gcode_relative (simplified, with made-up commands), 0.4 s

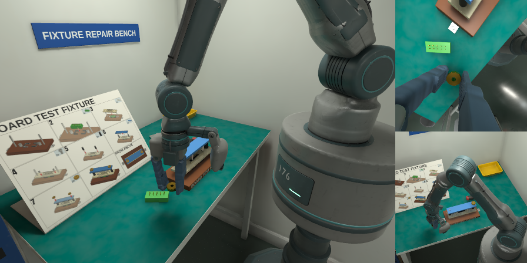R 491 -53 93, 0 -1 -100, -85 53 -1, 28. Base. Camera 589 408 483, -29 -86 -43, -95 32 0

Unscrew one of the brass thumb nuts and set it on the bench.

G91 G1 X11.4 Y32.5 Z-37.1 A0.2 B-0.2 C-16.0 S25.5
